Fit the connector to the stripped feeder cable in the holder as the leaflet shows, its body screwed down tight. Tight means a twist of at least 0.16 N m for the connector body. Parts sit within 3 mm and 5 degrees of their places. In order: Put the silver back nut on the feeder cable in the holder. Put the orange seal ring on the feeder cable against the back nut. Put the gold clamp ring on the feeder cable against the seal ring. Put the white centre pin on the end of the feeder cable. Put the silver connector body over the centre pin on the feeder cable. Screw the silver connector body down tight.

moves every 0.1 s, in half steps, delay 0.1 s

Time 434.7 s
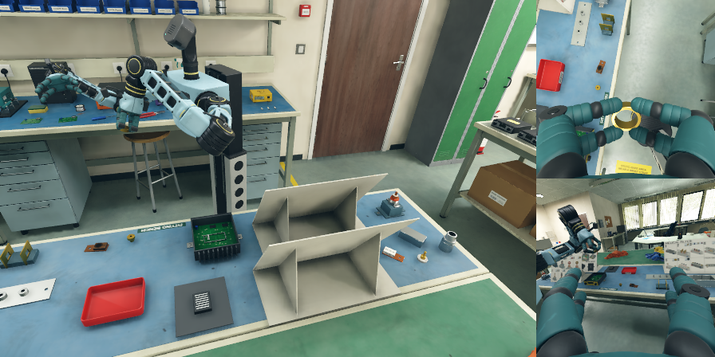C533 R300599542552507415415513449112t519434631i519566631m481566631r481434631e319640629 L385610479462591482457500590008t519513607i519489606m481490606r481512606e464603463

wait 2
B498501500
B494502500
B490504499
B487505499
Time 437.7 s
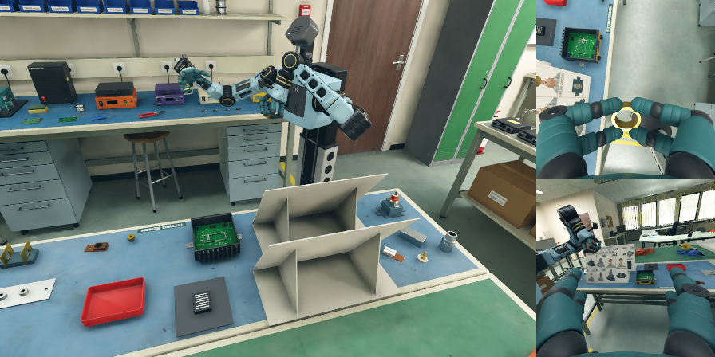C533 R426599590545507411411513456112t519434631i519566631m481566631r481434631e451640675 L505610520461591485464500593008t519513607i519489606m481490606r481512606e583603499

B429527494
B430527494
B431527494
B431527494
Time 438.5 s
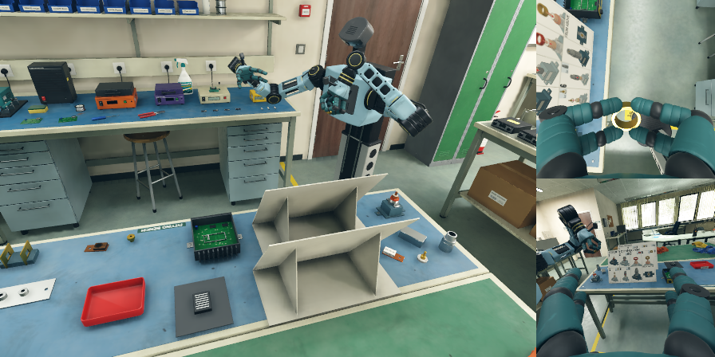C533 R488599610542507410410513459112t519434631i519566631m481566631r481434631e516640694 L565610537460591486468500595008t519513607i519489606m481490606r481512606e641603513

B438524495
B440523495
B443522495
B445522495
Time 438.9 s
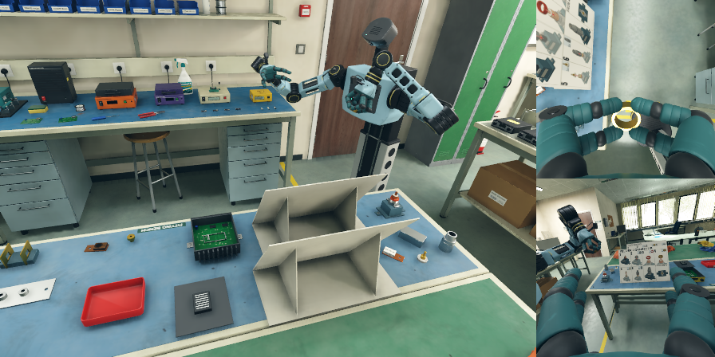C533 R519599619540507409409513461112t519434631i519566631m481566631r481434631e552640703 L595610545460591487469500595008t519513607i519489606m481490606r481512606e673603520

B448521495
B451519496
B454518496
B456517496
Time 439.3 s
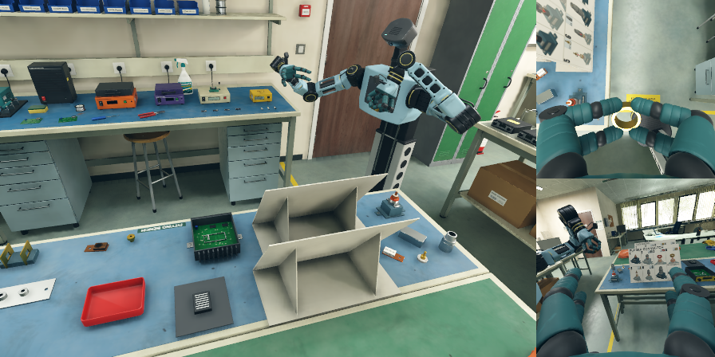C533 R540599624539507408408513462112t519434631i519566631m481566631r481434631e571640707 L614610549460591488471500596008t519513607i519489606m481490606r481512606e690603523

B459515496
B463514497
B467513497
B470512497
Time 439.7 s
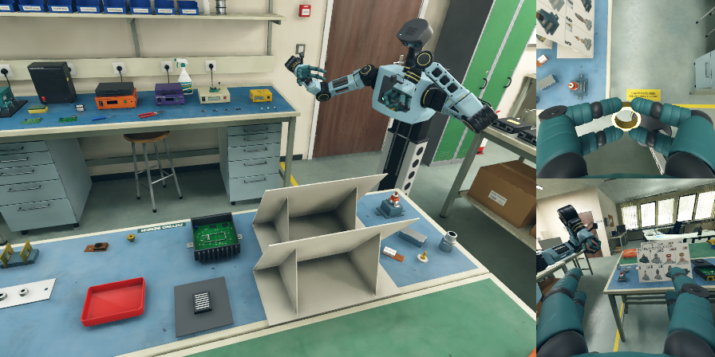C533 R559599629538507408408513463112t519434631i519566631m481566631r481434631e590640712 L632610554459591488472500596008t519513607i519489606m481490606r481512606e707603526

B474510498
B478508498
B482507499
B485506499
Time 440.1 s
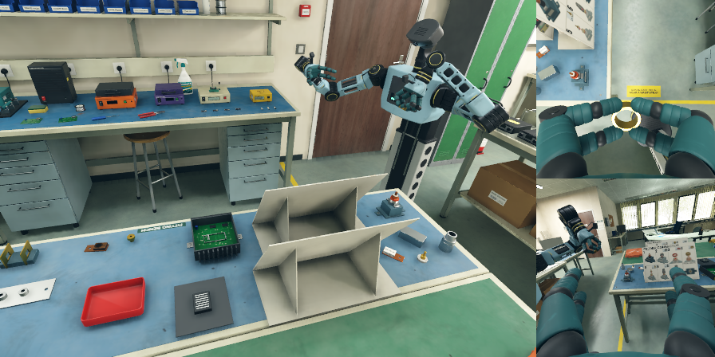C533 R571599632538507408408513464112t519434631i519566631m481566631r481434631e603640715 L644610556459591488472500596008t519513607i519489606m481490606r481512606e718603528

B489504499
B494502499
B498502500
B501506499
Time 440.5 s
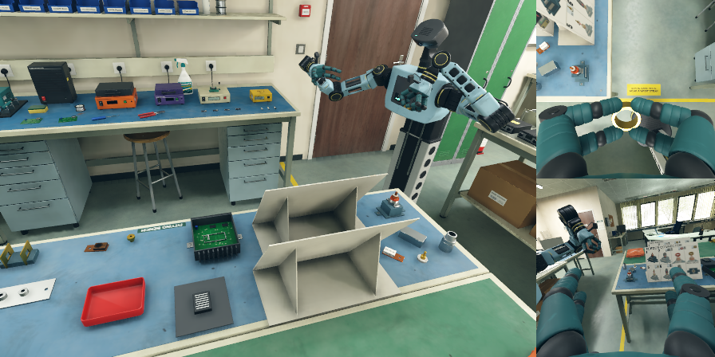C533 R576599634537507407408513464112t519434631i519566631m481566631r481434631e608640716 L649610557459591488473500596008t519513607i519489606m481490606r481512606e723603529

B503514496
B505524493
B507534491
B509543488
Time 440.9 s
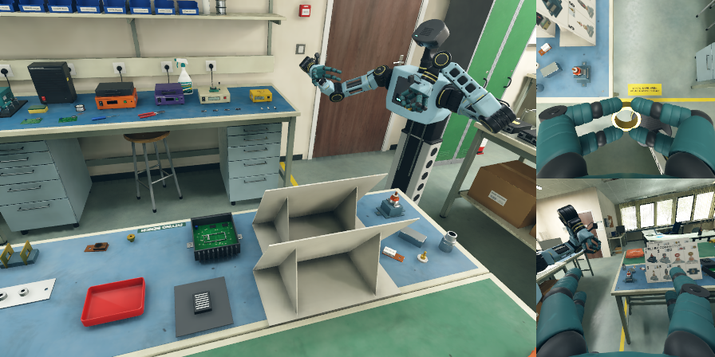C533 R576599631536507407407513465112t519434631i519566631m481566631r481434631e611640711 L648610553459591488474501597008t519513607i519489606m481490606r481512606e724603523

B511550486
B512555485
B513560484
B513563483
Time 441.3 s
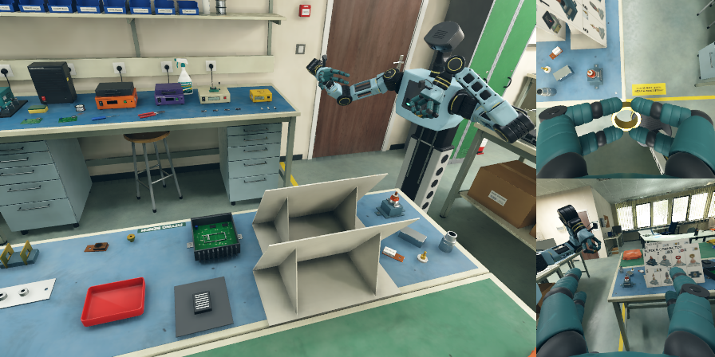C533 R583599615533507406406513468112t519434631i519566631m481566631r481434631e619640695 L651610534459591490478500597008t519513607i519489606m481490606r481512606e725603502

B514564482
B514563482
B513561483
B512557485
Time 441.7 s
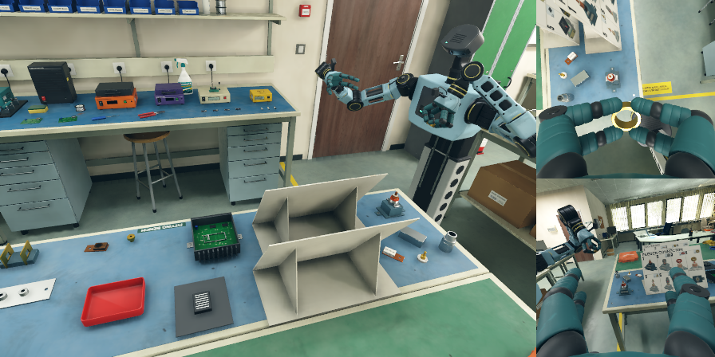C533 R589599595527507404404513474112t519434631i519566631m481566631r481434631e630640673 L654610511458591493483500599008t519513607i519489606m481490606r481512606e725603475

B511552486
B510545488
B508537490
B506528492
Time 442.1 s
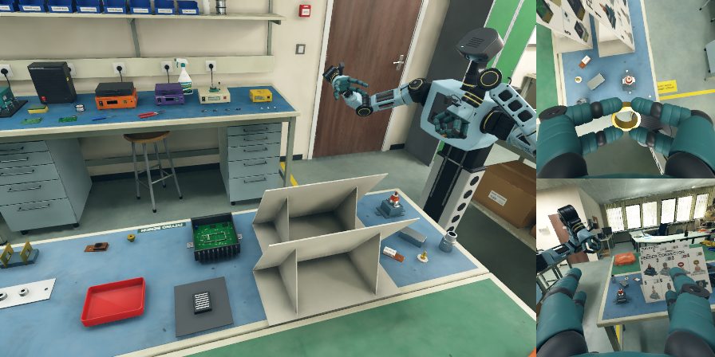C533 R594599577523507403403513478112t519434631i519566631m481566631r481434631e638640654 L654610491458591495487500599008t519513607i519489606m481490606r481512606e725603452

B503518495
hold
hold
hold
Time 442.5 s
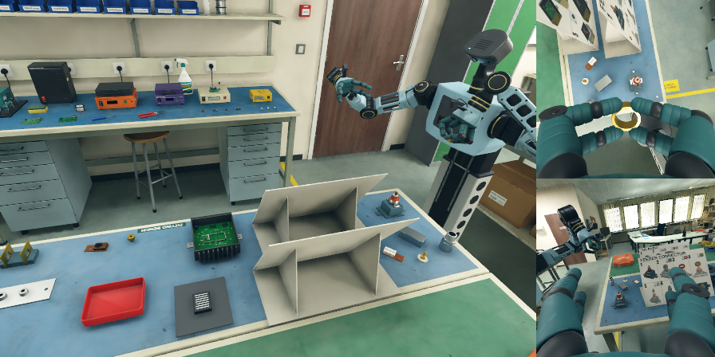C533 R595599571522507403403513479112t519434631i519566631m481566631r481434631e641641648 L655611483458591495489500599008t519513607i519489606m481490606r481512606e724603444

hold
hold
hold
hold
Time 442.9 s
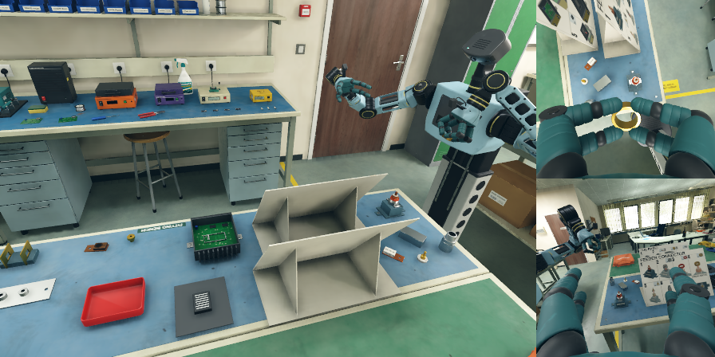C533 R595599572522507403403513479112t519434631i519566631m481566631r481434631e641640648 L654610485458591495489500599008t519513607i519489606m481490606r481512606e724603444

hold
hold
hold
hold
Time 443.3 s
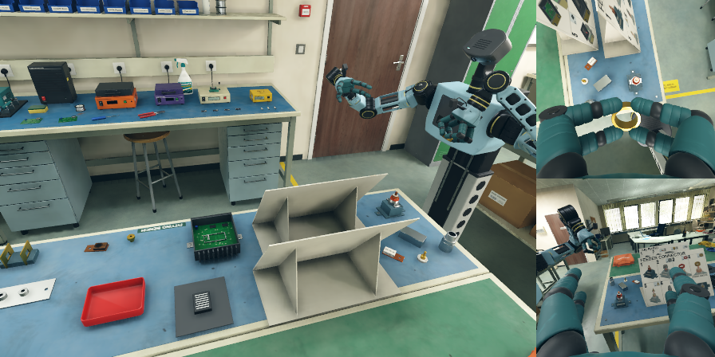C533 R595599572522507403403513479112t519434631i519566631m481566631r481434631e641640648 L654610485458591495489500599008t519513607i519489606m481490606r481512606e724603444

hold
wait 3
L491510505
L478528510501498497500
L462568517504494491500
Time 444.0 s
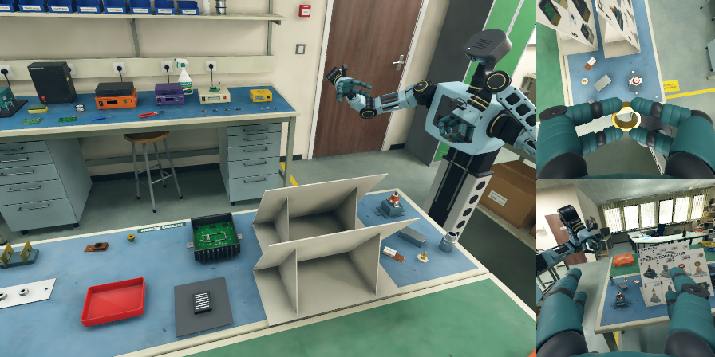C533 R595599572522507403403513479112t519434631i519566631m481566631r481434631e641640648 L654611485458591495489500599008t519513607i519489606m481490606r481512606e723604444

L450606522506490483500
L444634523508486474500
L445648525510482469500
L447656524511478466500
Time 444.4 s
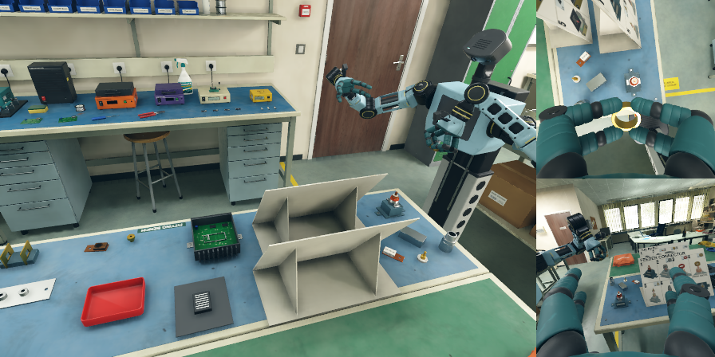C533 R595599572522507403403513479112t519434631i519566631m481566631r481434631e641640648 L647624487466594496484498599008t519513607i519489606m481490606r481512606e718608446

L451658523510478465500
L453660522507478464500
L456658520506478466500
L464642518503482473500
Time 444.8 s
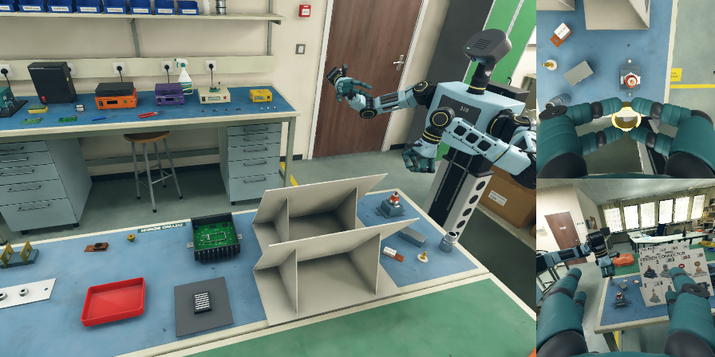C533 R595599572522507403403513479112t519434631i519566631m481566631r481434631e641640648 L639649491486599499472497596008t519513607i519489606m481490606r481512606e707616450

L476618514502486480500
L486588508
L496562505
L501544502
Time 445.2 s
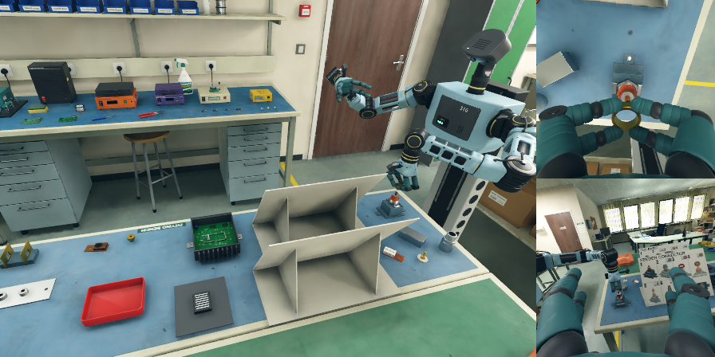C533 R595599572522507403403513479112t519434631i519566631m481566631r481434631e641640648 L634669493500600500464500593008t519513607i519489606m481490606r481512606e700623456

L503532501
L502520499
L502510499
hold
